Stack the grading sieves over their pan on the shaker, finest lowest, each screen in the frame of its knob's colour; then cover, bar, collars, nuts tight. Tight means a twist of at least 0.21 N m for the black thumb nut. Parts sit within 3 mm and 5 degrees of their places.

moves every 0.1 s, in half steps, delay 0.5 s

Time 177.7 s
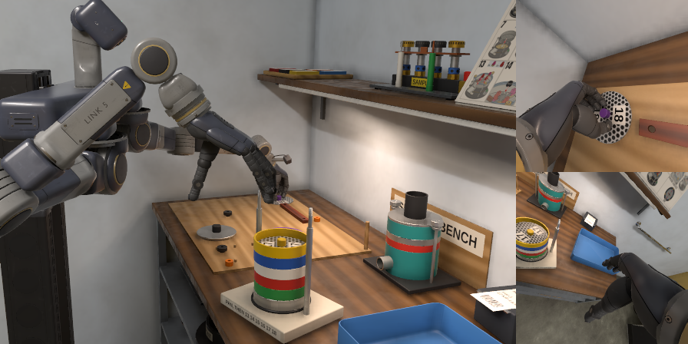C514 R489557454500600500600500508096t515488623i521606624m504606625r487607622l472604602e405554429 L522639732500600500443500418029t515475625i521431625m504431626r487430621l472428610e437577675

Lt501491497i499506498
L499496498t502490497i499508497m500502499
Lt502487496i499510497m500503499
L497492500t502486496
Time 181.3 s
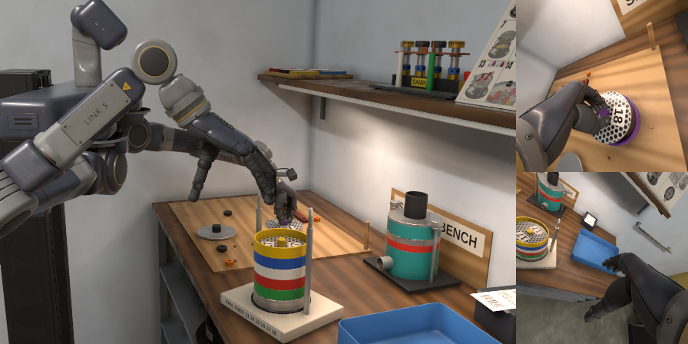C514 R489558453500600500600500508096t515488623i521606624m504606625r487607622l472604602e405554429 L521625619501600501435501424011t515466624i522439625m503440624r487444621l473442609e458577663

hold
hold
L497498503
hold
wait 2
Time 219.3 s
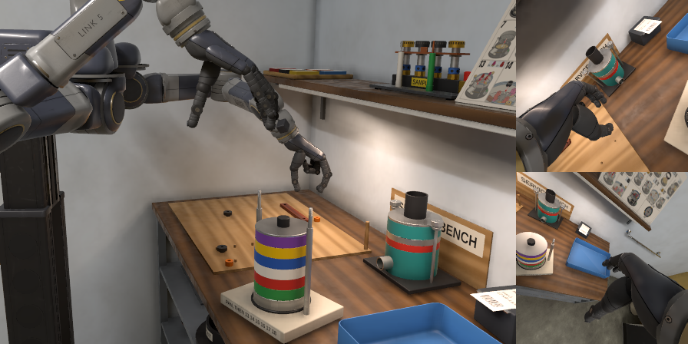C514 R489528453500600500600500508096t515488623i521606624m504606625r487607622l472604602e405524429 L534588577499600500400499490042t515482624i524424625m506425625r490460566l478461560e474529646

L509536596500494500500e460518536
L506536596499494498500e460514533
L503536598502494499500
L500536598502494499500
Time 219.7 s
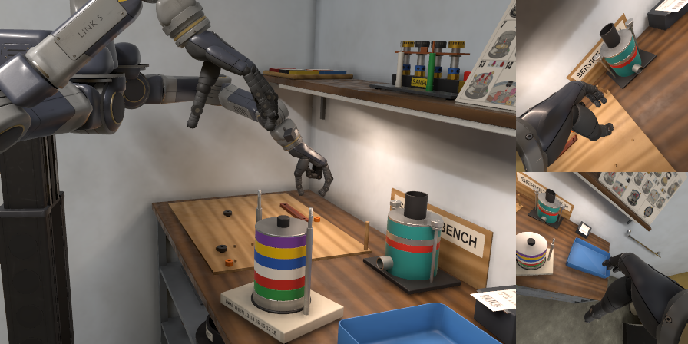C514 R489528453500600500600500508096t515488623i521606624m504606625r487607622l472604602e405524429 L538597598500600500401500486042t515482624i524424625m506425625r490460566l478461560e465533658

L499538597500494500500e464518522
L498536598500494500500e468512518
L495536598500494500500e467514517
L494536596500494500500e472516513
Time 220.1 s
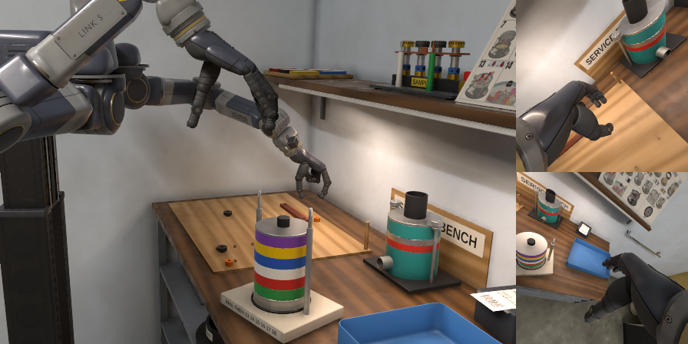C514 R489528453500600500600500508096t515488623i521606624m504606625r487607622l472604602e405524429 L540605619499600500402499480042t515482624i524424625m506425625r490460566l478461560e456537666

L491536596499494498500e473516512
L488536595500494497500e472518510
L486536597502494499500e477518506
L485536595500494500500e484520503
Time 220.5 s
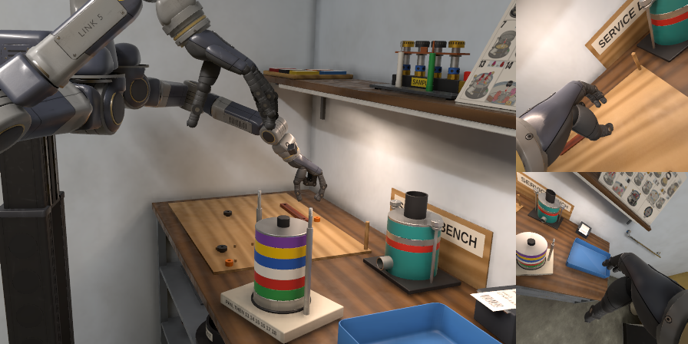C514 R489528454500600500600500508096t515488623i521606624m504606625r487607622l472604602e405524429 L540613641499600500403499476042t515482624i524424625m506425625r490460566l478461560e448540671

L484536594500494500500e487524500
L483532589500494500500e490526498
L486524571e493522495
L488518549502496499500e496516495
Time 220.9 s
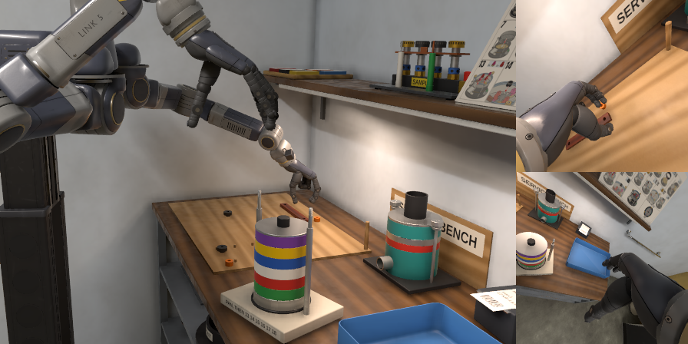C514 R489528454500600500600500508096t515488623i521606624m504606625r487607622l472604602e405524429 L539622662500600500404500472042t515482624i524424625m506425625r490460566l478461560e441544674

L492508525
L496502508
hold
hold
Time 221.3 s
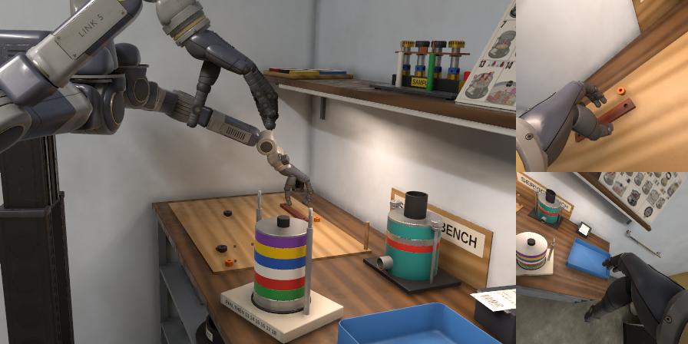C514 R489528454500600500600500508096t515488623i521606624m504606625r487607622l472604602e405524429 L535630685500600499406499467042t515482624i524424625m506425625r490460566l478461560e437550674

hold
hold
hold
L499498498
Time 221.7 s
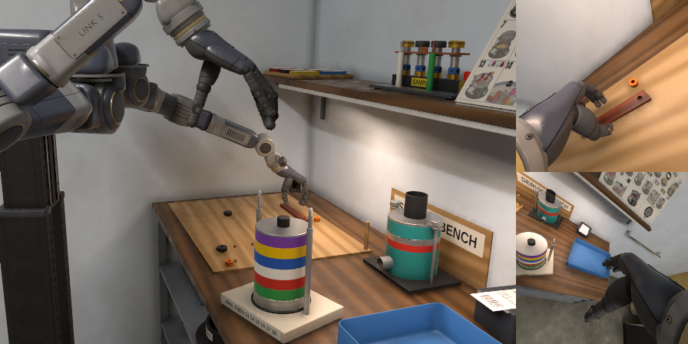C514 R489528454500600500600500508096t515488623i521606624m504606625r487607622l472604602e405524429 L534633690500600500406500466042t515482624i524424625m506425625r490460566l478461560e437551674

hold
hold
L499498498
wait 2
L497514503t500497500i499501500m500501500
L497530505t501490498i499505499m500504499r500500498l501500498
L495534504t500496500i500502500m500502500r500500499l501500500
L496530501t500490498i500505499m500505499r500500498l500500498
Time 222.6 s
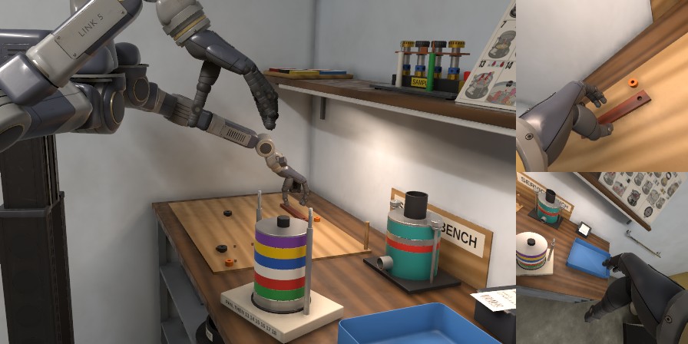C514 R489528454500600500600500508096t515488623i521606624m504606625r487607622l472604602e405524429 L534632690500600500406500466042t515482624i524424625m506425625r490460566l478461560e437551674

L498518501t499504501i500499501m500499501r500500501l500500501
L499506498
hold
hold
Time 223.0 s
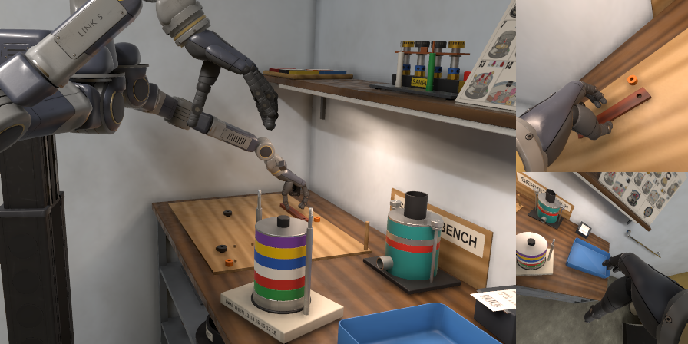C514 R489528454500600500600500508096t515488623i521606624m504606625r487607622l472604602e405524429 L534638690500600500406500466033t516476624i523428625m506428625r490460565l479461559e438555672

hold
Lt500491500i500510500m500509500
Lt500487500i500513500m500512500
Lt501496499i500503499m500502499
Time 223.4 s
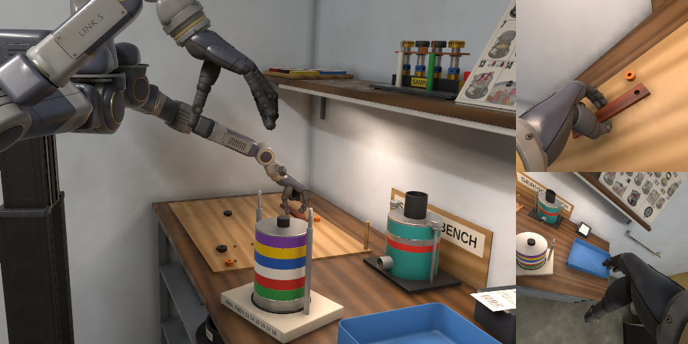C514 R489528454500600500600500508096t515488623i521606624m504606625r487607622l472604602e405524429 L534640690500600500406500466036t515478624i523427626m506427625r490460566l479461559e439557671

Lt502485496i499507497m500506497r500500498l500500498
Lt503472490i498513495m499512494r500500497
Lt504466486i498518494m499517493r500500497l501500497
Lr500500497
Li498518494r500500497l501499498
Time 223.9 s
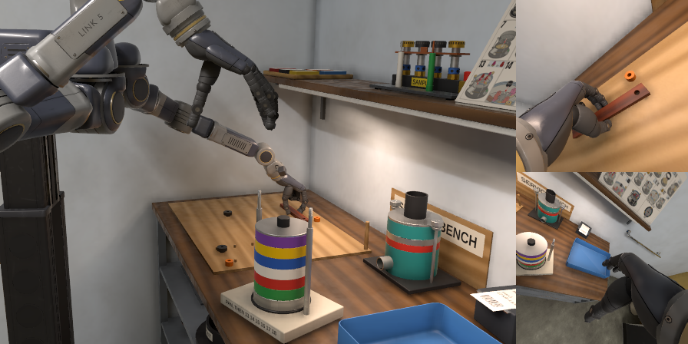C514 R489528454500600500600500508096t515488623i521606624m504606625r487607622l472604602e405524429 L534640690500600500406500466023t515473625i524435626m506435626r490460566l479461560e438557671

Lr500500497l500500498
L498494501t503468486r500500497l500500498
L498492501
L497488500r500499497l500499498
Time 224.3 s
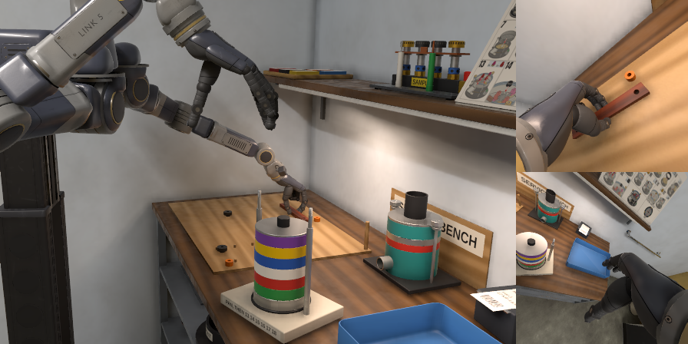C514 R489528454500600500600500508096t515488623i521606624m504606625r487607622l472604602e405524429 L534640690500600500406500466020t515470624i524435625m506435625r490460562l479461557e438557671

L497476500
L499462496e495474512
L498462476r499499499l500499498e496468514
L496468454e495472512
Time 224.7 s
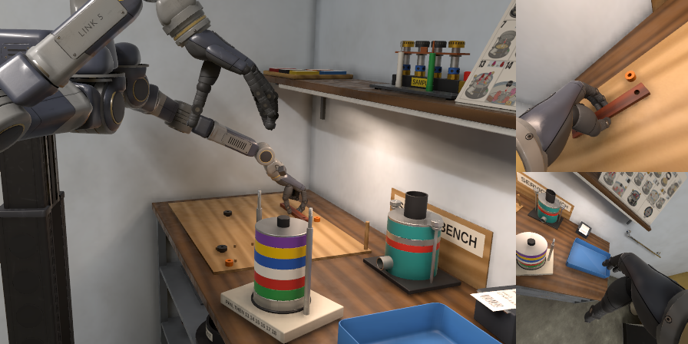C514 R489528454500600500600500508096t515488623i521606624m504606625r487607622l472604602e405524429 L534640691500600500406500466020t515470624i524435625m506435625r490460559l479460554e438556671

L497474427e496476508
L496478404500502500500r500498499e504482505
L496480394e510488500
L496480400498502501500e510494497
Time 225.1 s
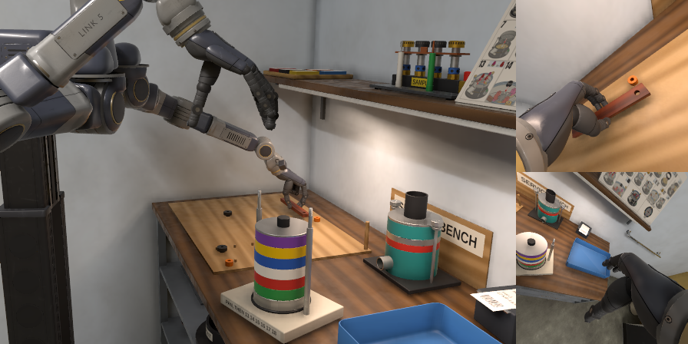C514 R489528454500600500600500508096t515488623i521606624m504606625r487607622l472604602e405524429 L534633688500600500406500466020t515470624i524435625m506435625r490459557l478459552e437551674

L496484420e513500494
L498488444e509502495
L497494471e507502496
L498498491e502500499
